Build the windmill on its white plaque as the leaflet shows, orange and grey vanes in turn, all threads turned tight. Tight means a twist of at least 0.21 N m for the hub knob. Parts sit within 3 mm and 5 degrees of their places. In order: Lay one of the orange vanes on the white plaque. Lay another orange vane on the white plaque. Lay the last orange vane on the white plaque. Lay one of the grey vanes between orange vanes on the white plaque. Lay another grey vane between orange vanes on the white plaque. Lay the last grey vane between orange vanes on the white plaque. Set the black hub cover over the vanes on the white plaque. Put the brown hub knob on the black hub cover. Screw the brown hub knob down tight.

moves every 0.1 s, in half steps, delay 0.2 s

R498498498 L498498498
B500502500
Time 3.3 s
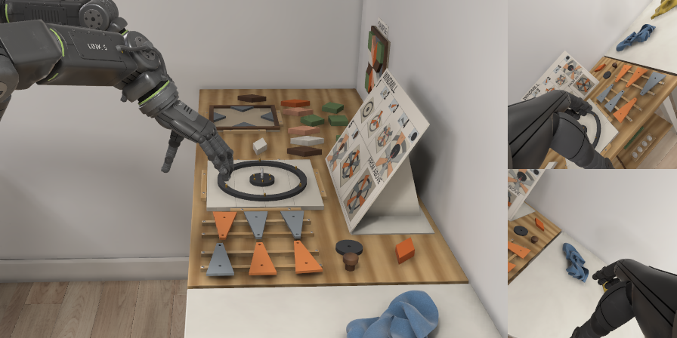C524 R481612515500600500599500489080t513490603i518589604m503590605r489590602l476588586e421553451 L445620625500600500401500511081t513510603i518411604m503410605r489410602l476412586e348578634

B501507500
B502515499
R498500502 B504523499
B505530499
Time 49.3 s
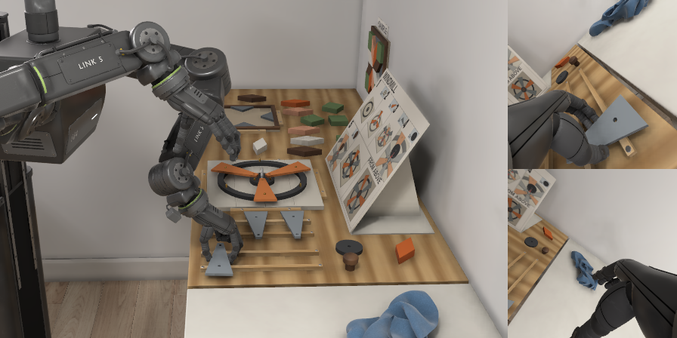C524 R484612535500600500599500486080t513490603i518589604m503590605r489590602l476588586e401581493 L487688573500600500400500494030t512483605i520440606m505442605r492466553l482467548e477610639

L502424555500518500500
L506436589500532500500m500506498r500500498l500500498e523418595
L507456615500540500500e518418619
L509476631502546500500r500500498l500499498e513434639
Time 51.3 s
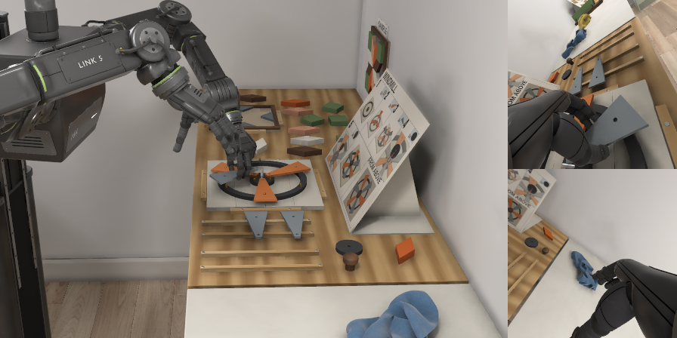C524 R484612535500600500599500486080t513490603i518589604m503590605r489590602l476588586e400581493 L493679659500600500444500583030t512483605i520440606m505442605r492465547l482465543e446604736

hold
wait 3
L500498498
hold
hold
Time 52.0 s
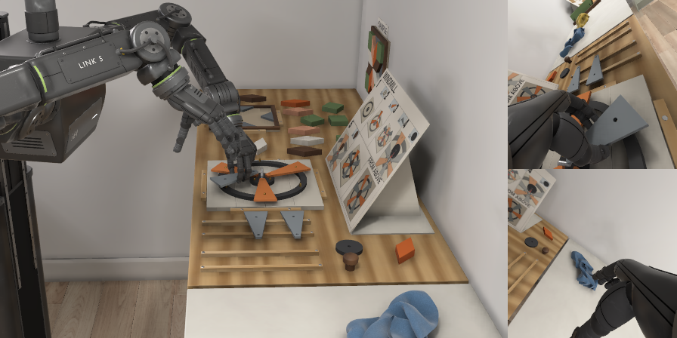C524 R484612535500600500599500486080t513490603i518589604m503590605r489590602l476588586e401581493 L493681659500600500445500583030t512483605i520440606m505442605r492465547l482465543e446605736

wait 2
L500500498498498502500
L502500498497498503500
L502504498e504508499
Re502502500 L500508500e500514500
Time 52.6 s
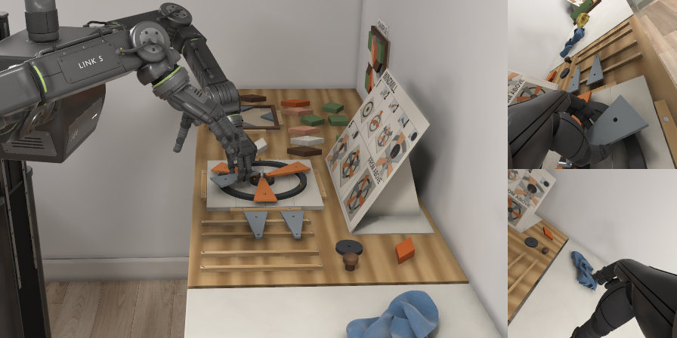C524 R484612535500600500599500486080t513490603i518589604m503590605r489590602l476588586e400581493 L494681659499600499444500583030t512483605i520440606m505442605r492465547l482465543e446605735

L500510500
L498512500
L498512500
L498512500
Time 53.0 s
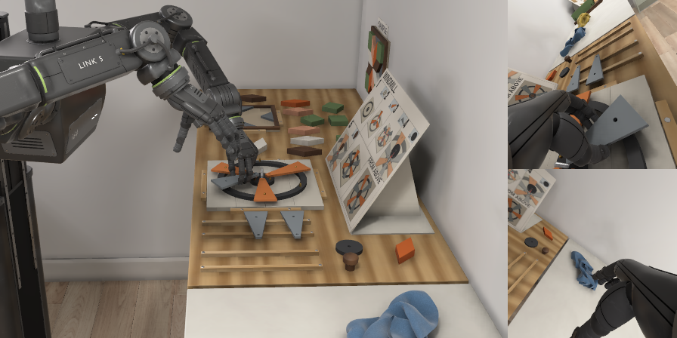C524 R484612535500600500599500486080t513490603i518589604m503590605r489590602l476588586e401581493 L494683658499600499444500583030t512483605i520440606m505442605r492465547l482465543e447607735

L498510500
L498508500
L498506500
hold
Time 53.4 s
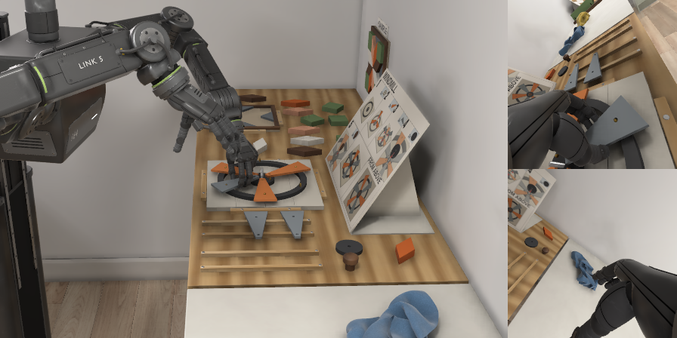C524 R484612535500600500599500486080t513490603i518589604m503590605r489590602l476588586e401581493 L494685658499600499444500583030t512483605i520440606m505442605r492465547l482465543e447607735

hold
Lt502488498i499507499m500504499r500499500
Lt501496500i500502500m500501500
Lt500501500i500499500m500499500r500501500
Lt500501500i500499500m500499500r500501500
Lt500502500i500498500m500498500
Lt500502500i500498500m500497500
L498498500t500505500i500494500m500493500r500500501l500500501
Lt500507500i500492500m500491500l501502502
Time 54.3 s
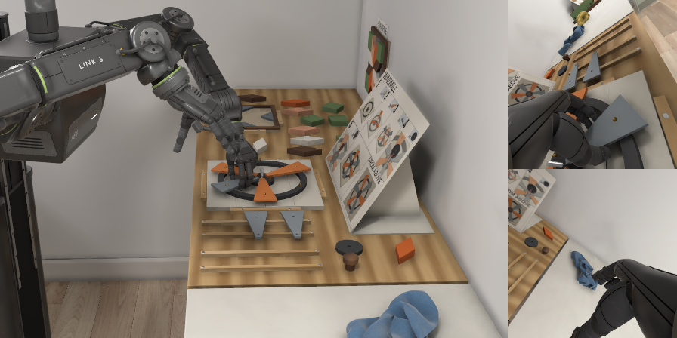C524 R484612535500600500599500486080t513490603i518589604m503590605r489590602l476588586e401581493 L494685658499600499444500583035t512486605i520438606m505440605r492465547l482465543e447608735

Lt500505500m500492500r500501505l500501504
Lr500501504l500501503
hold
Lr500500502l500500501
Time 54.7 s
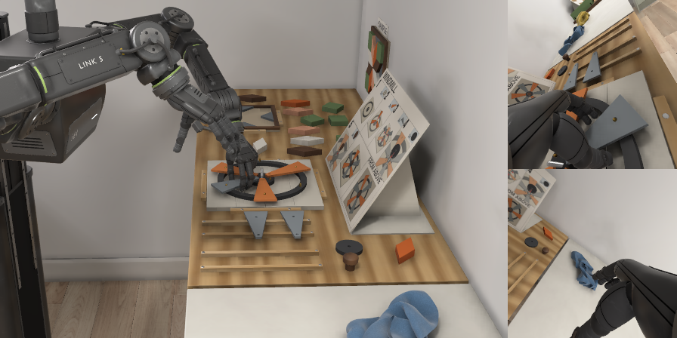C524 R484612535500600500599500486080t513490603i518589604m503590605r489590602l476588586e401581493 L494685658499600499444500583049t512492605i520430606m505430605r492466551l482467546e447608735

L498496500r499500504l501500504
L498480498500498500500t501495500i499502500m500503500r499500503l501500503
L501460494500496500500t500499500i500501500m500501500r500500502
L507442468500480500500t500498500m500502500
L515436437502462500500t500501500m500499500
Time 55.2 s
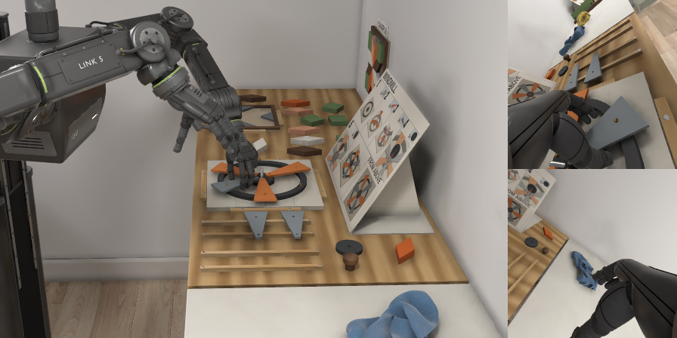C524 R484612535500600500599500486080t513490603i518589604m503590605r489590602l476588586e401581493 L494682658498600499443500582046t513490605i520431606m505431605r491466555l482467550e446607735

L522450407502442500500
L528468389502432500500
L533484380500426498500e616518386
L532492376499424496500e617520361
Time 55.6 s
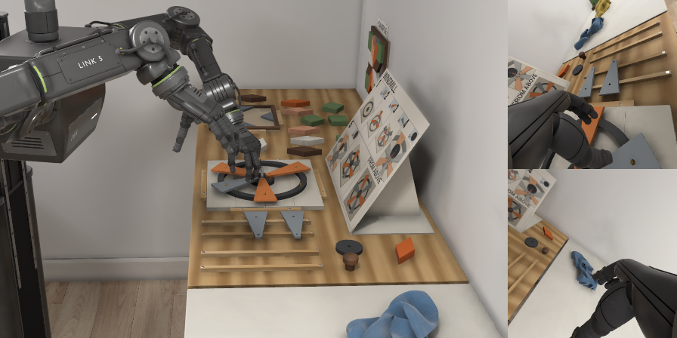C524 R484612535500600500599500486080t513490603i518589604m503590605r489590602l476588586e401581493 L498674645498600500422498562047t512490605i520431606m505431605r492466555l482467550e457606727

L530500377499424496500e607520345
L526508379502426498500e593508330
L523518390502432498500e573494330
L518526408502442498500e551480343
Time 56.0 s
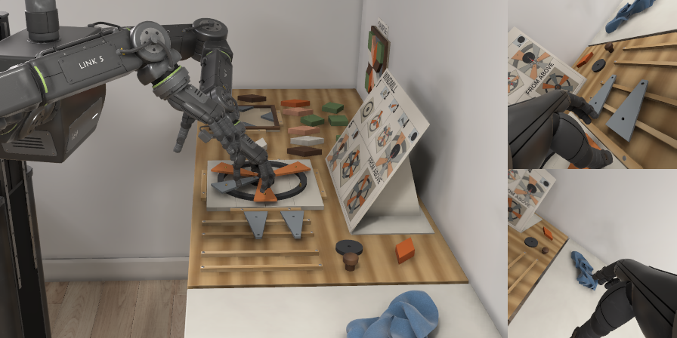C524 R484612535500600500599500486080t513490603i518589604m503590605r489590602l476588586e401581493 L504674624498600500402499521047t512491605i520431606m505431605r492466555l482467550e476609702

L513532440502462498500e529478383
L506532470502480498500e514484425
L502524491e505492468
Le503494487
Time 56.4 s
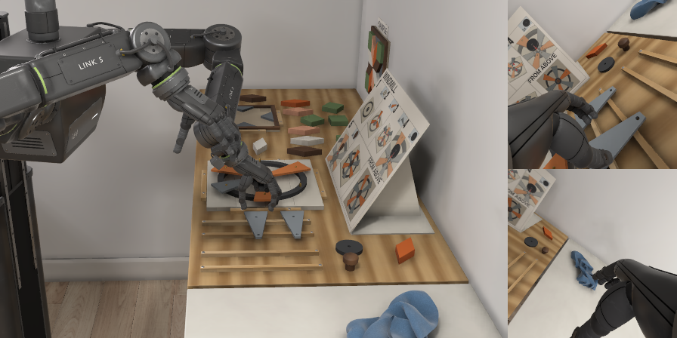C524 R484613534500600500599500486080t513490603i518589604m503590605r489590602l476588586e401581493 L507679611499600500400499494047t512491605i520431606m505431605r492466555l482467550e483606680

hold
hold
hold
L497510503
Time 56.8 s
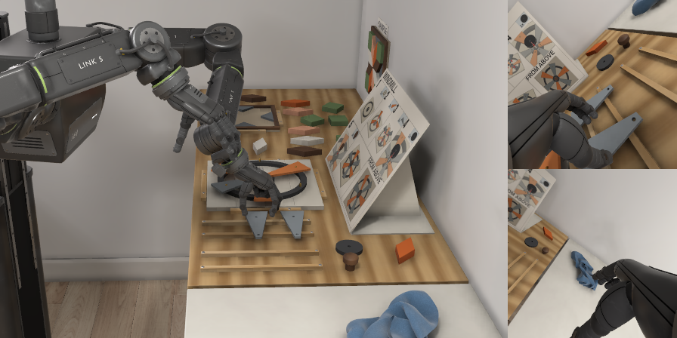C524 R484612535500600500599500486080t513490603i518589604m503590605r489590602l476588586e401581493 L507681611500600500400500494047t512491605i520431606m505431605r492466555l482467550e483605678

L495520505498502500500e501504494
L495530505e502500489
L497530503t500499500i500502500m500503500e501504485
L498526502500500498500t500496500i500504500m500505500e501506487
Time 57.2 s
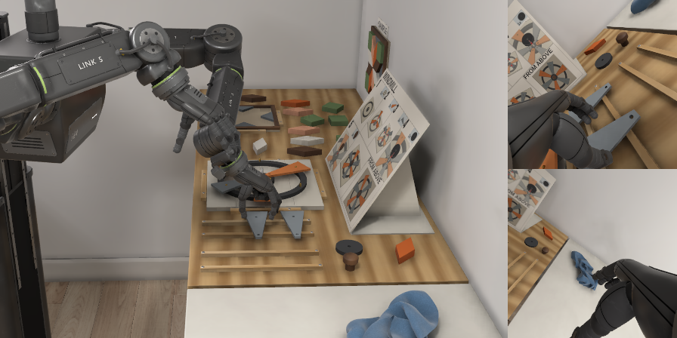C524 R484612535500600500599500486080t513490603i518589604m503590605r489590602l476588586e400581493 L506683611499600500400499494047t512491605i520431606m505431605r492466555l482467550e483606678

L498520502i500505500m500505500
L498512502t500496500i500506500m500505500
Lt500495500i500506500m500505500
Li500507500m500505500
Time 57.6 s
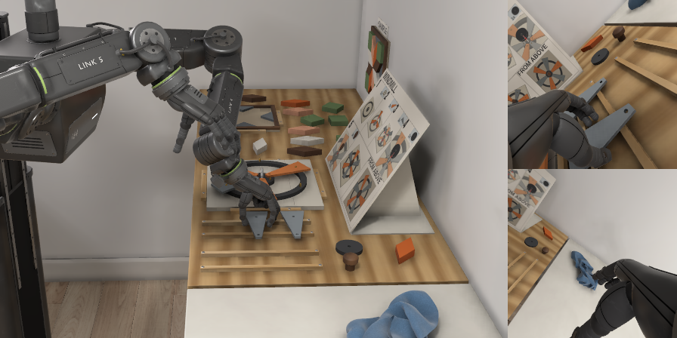C524 R484612535500600500599500486080t513490603i518589604m503590605r489590602l476588586e401581493 L506688611500600500400500494039t513487605i520436606m505436605r492466555l482467550e483607676

Lt500495500i500507500m500505500
Lt500500499i500507500m500500499
Lt500496499i499503499m500502499
Lt501490498i499504499m500504499r500500499
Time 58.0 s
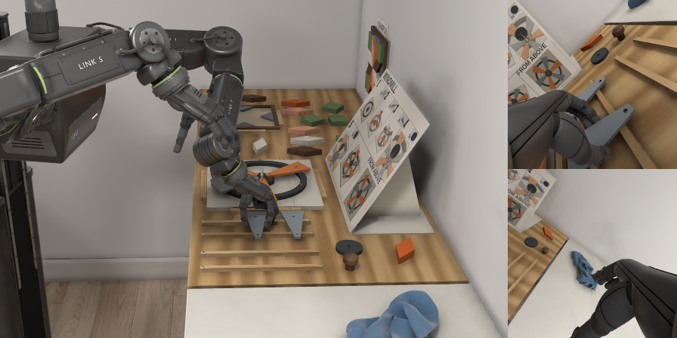C524 R484612535500600500599500486080t513490603i518589604m503590605r489590602l476588586e401581493 L506688611500600500400500494032t513486605i521442606m505439606r492466555l482467550e483607676

Lt501483497i499505498m500506499r500500497l500500498
Lt502483497i499507498m500506498
L498496502t501484497i499508498m500507498
L498482502r500500498l500500498
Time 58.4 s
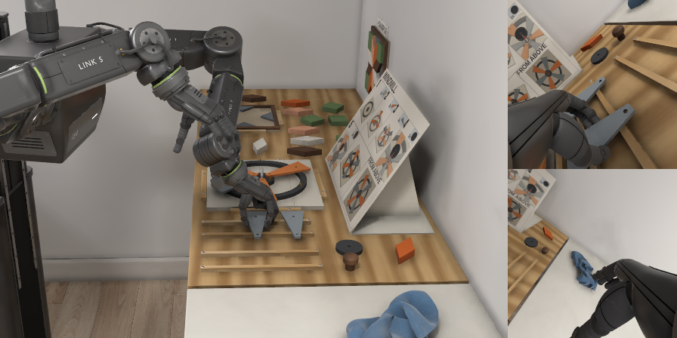C524 R484612535500600500599500486080t513490603i518589604m503590605r489590602l476588586e401581493 L506688611500600500400500494030t513484604i520442606m506440605r492466553l482467548e483607676

L497464505r500500498e499466504
L499442521r500500498l501500498e496434517
L499428543e490426539
L501432576r500500498l500499498e482436574
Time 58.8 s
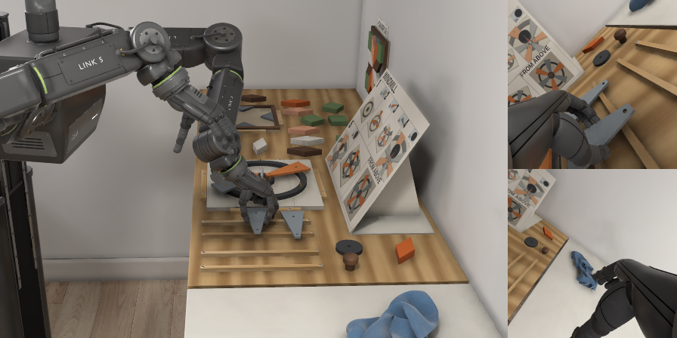C524 R484613535500600500599500486080t513490603i518589604m503590605r489590602l476588586e401582493 L506683612500600500400500494030t512484605i520443606m506440605r492466551l482467546e483602677

L500452602e473456600
L502472618
L501484625r499499499l500499498
L502490627
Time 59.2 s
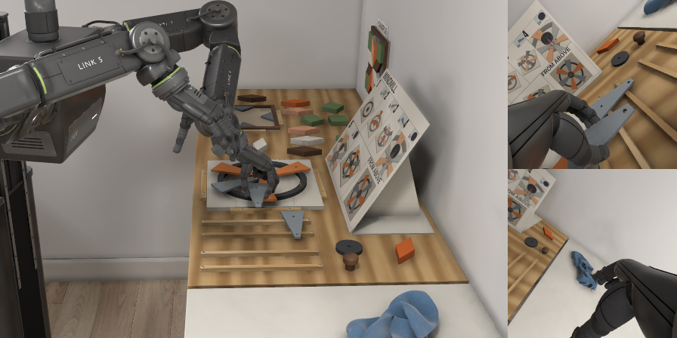C524 R484612535500600500599500486080t513490603i518589604m503590605r489590602l476588586e401581493 L507673627500600500400500494030t512484605i520443606m506440605r492467549l482466544e479593693

L502494627
L502498627t502485497m499508498r500499499e423530624
L500502627e414544618
L502504627e404552610
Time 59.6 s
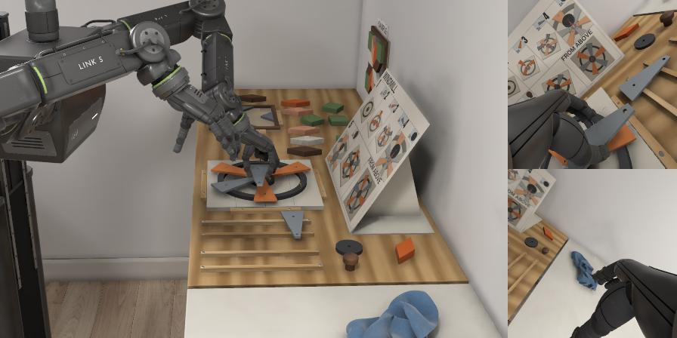C524 R484612535500600500599500486080t513490603i518589604m503590605r489590602l476588586e400581493 L507672649500600499400500495030t512484605i520443606m506440605r491465548l482465543e468594714

L502506627e397548599
L501510625e394544585
L500514621e402532567
L501522604e422522546
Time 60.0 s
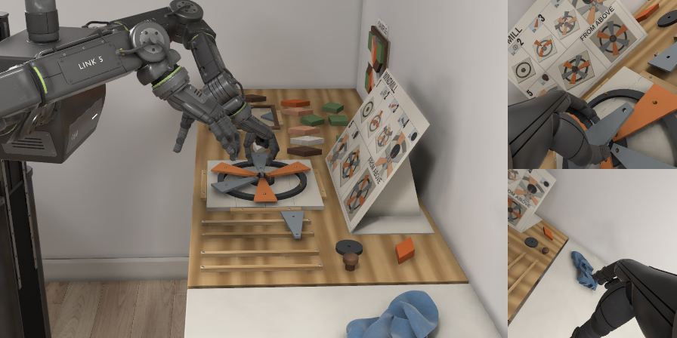C524 R484612535500600500599500486080t513490603i518589604m503590605r489590602l476588586e401581493 L508673671500600499400500495030t513484605i520443606m505440605r492465548l482465543e450602733

L500530584
L500534553
L498532527
L497522507
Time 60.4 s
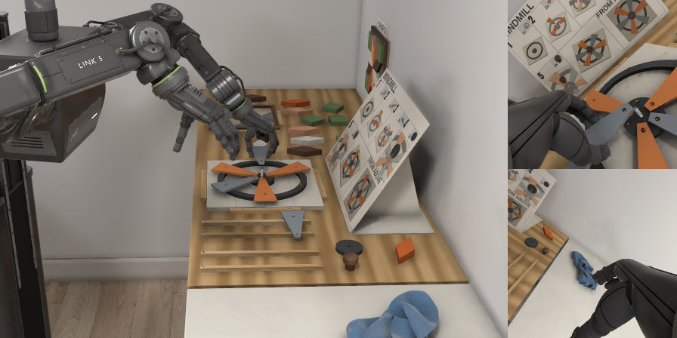C524 R484612535500600500599500486080t513490603i518589604m503590605r489590602l476588586e401581493 L508677686500600499400500494030t513484605i520443606m505440605r492465548l482465543e440605739

hold
Lt500485497r500499499
L498498500
L498498500
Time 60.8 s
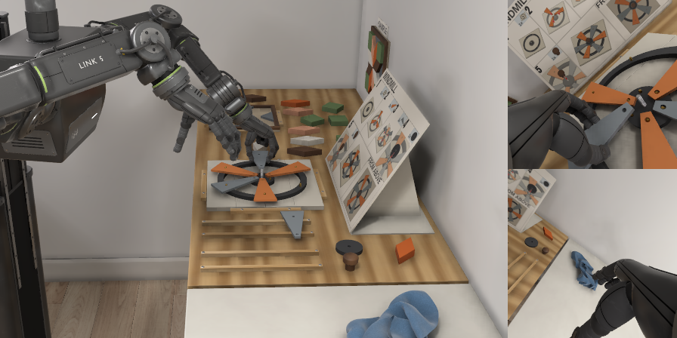C524 R484612535500600500599500486080t513490603i518589604m503590605r489590602l476588586e401581493 L508681688500600500400500494030t513484605i520443606m505440605r492465547l482465543e439607739

hold
L500498498504502499500
L501498496506504499500
L501502494
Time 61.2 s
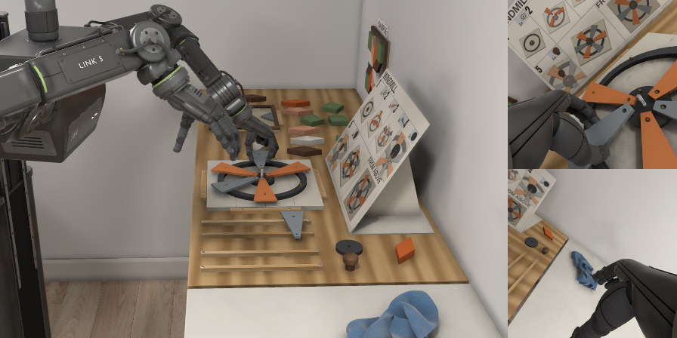C524 R484612535500600500599500486080t513490603i518589604m503590605r489590602l476588586e401581493 L508681688500600500400500494030t513484605i520443606m505440605r492464547l482465543e439607739

L499504496
L498508498
L498510500
L498512500
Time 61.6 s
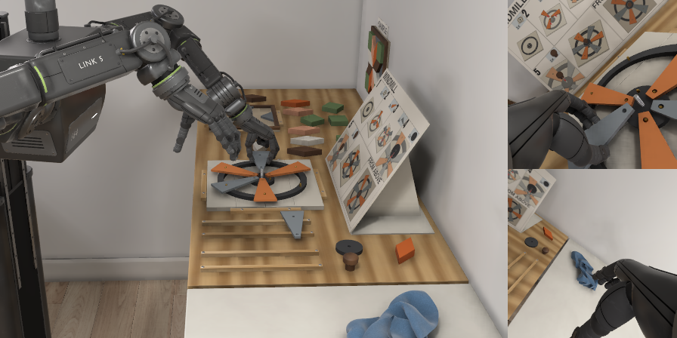C524 R484612535500600500599500486080t513490603i518589604m503590605r489590602l476588586e401581493 L508682687501600502400501496030t513484605i520443606m505440605r492464547l482465543e440607739

L498512500
L498510500
L498508500
hold
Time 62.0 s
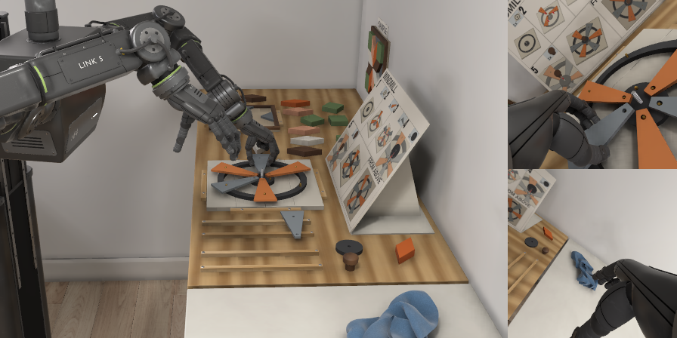C524 R484612535500600500599500486080t513490603i518589604m503590605r489590602l476588586e401581493 L508684687500600502400501496030t513484605i520443606m505440605r492464547l482465543e441607738

hold
hold
Lt500489498i500506499m500506498
Lt500496500i500502500m500502500
Lt500501500i500499500m500499500
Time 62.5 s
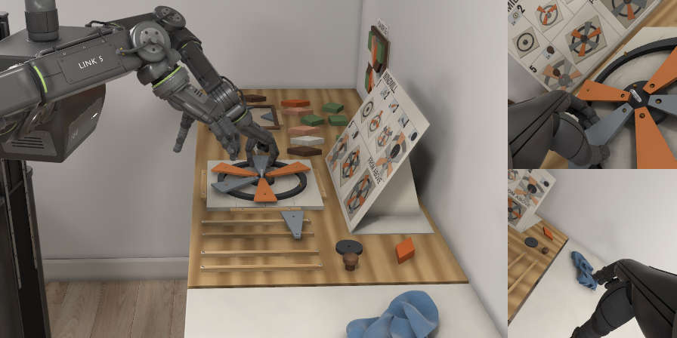C524 R484612535500600500599500486080t513490603i518589604m503590605r489590602l476588586e401581493 L509685687501600502400501496030t513484605i520443606m505440605r492464547l482465543e441607738

Lt500501500m500499500
Lt500502500i500498500m500498500
Lt500502500i500498500m500498500
Lt500505500i500493500m500495500r500501501l500501501
Lt500507500i500489500m500492500r500502503
Lt500504500r500501505l500501504
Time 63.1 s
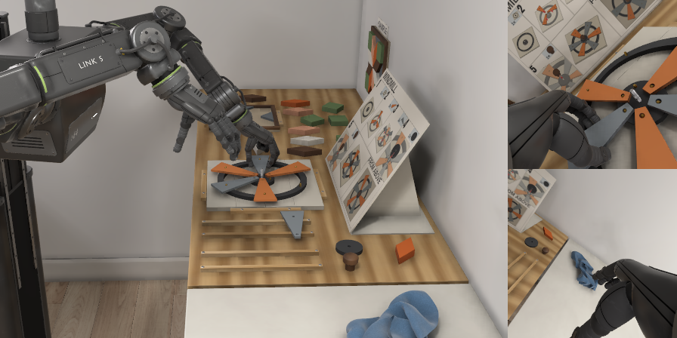C524 R484612535500600500599500486080t513490603i518589604m503590605r489590602l476588586e401581493 L508685687501600502400501496036t513487605i520440606m505437606r492464547l482465543e441607738

Li500495499r500501504l500501503
Ll501501505
Lr500500502
Lr500500502l500500503
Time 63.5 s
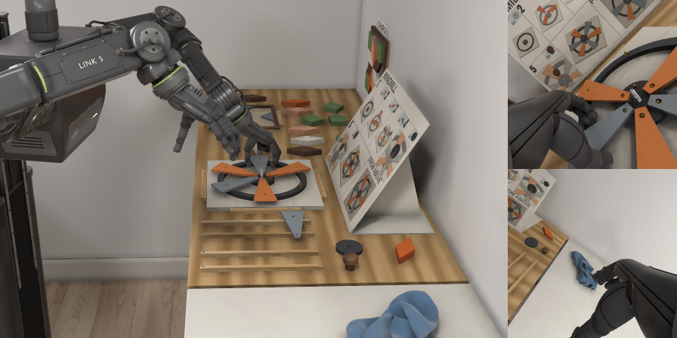C524 R484612535500600500599500486080t513490603i518589604m503590605r489590602l476588586e401581493 L508685687501600502400501496049t513492605i520430606m505430606r492466551l482467546e441607738

hold
L498496500i500501500m500501499r500500503l500500501
L500480498t500499500r500500502
L500460492
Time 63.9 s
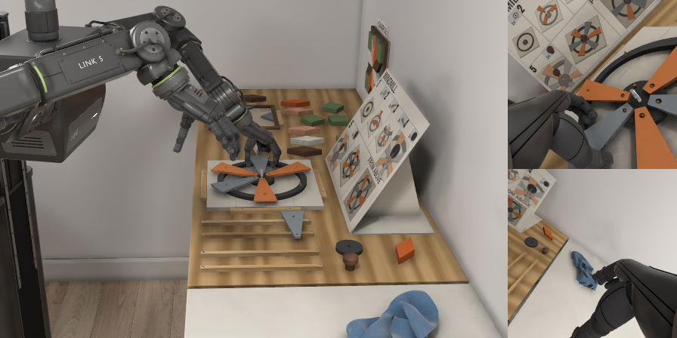C524 R484612535500600500599500486080t513490603i518589604m503590605r489590602l476588586e401581493 L508685687501600502400501496049t513492605i520430605m505430605r492466554l482467549e441607738

L508444463
L515440431
L524452398
L528470379
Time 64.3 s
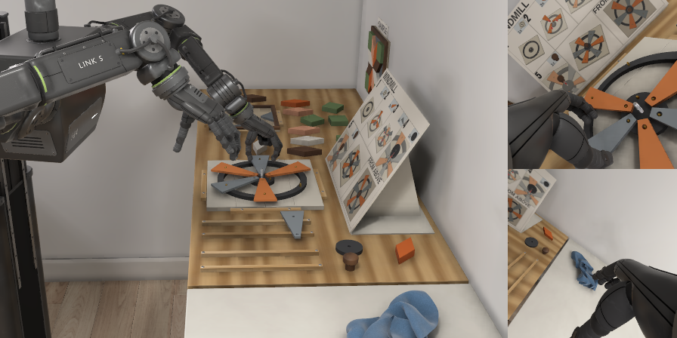C524 R484612535500600500599500486080t513490603i518589604m503590605r489590602l476588586e401581493 L510677682501600502400501496048t513491605i520431605m505431605r492466555l482467550e444606737

L530482370498498500500
L532488368498498500500
L530492368
L530498368e587500393
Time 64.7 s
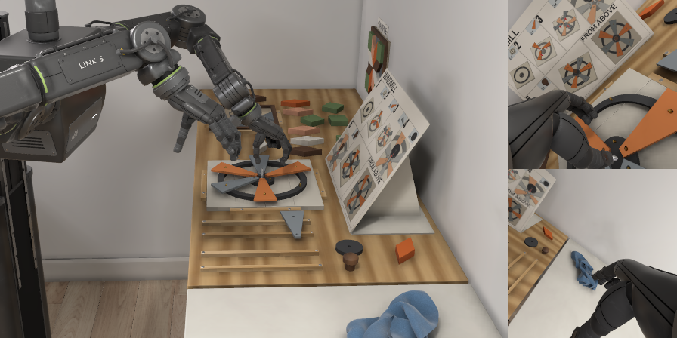C524 R484612535500600500599500486080t513490603i518589604m503590605r489590602l476588586e401581493 L516673660500600502400500495048t513491605i520431605m505431605r492466555l482467550e461604724

L530502368e577502386
L532504368498500498500e568508382
L530508368e556514377
L531512372498498498500e546516377
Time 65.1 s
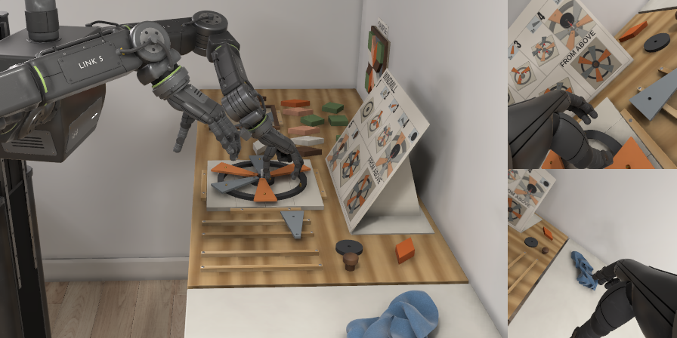C524 R484612535500600500599500486080t513490603i518589604m503590605r489590602l476588586e401581493 L521673640500600502400500495048t513491605i520431605m505431605r492466555l482467550e473604709

L526518386
L522526405
L515530439498500498500
L508534470
